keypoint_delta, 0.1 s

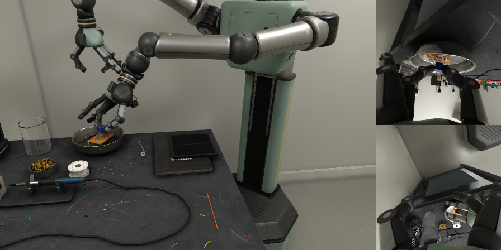R -333 257 982, 0 100 0, 99 0 -13, 55, tips 0 -37 134, 23 102 129, 0 36 136, -23 100 132. L -258 377 775, -42 73 -54, 82 4 -58, 12, tips 0 16 145, 23 -92 138, 0 -14 146, -23 -84 142. Camera 433, 0 43 90, 100 0 0

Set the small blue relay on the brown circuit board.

R500500500495500501504500500t500500500i500500500m500500500r500504496 L500508501490500506509501492t500496499i500500500m500507498r500500500
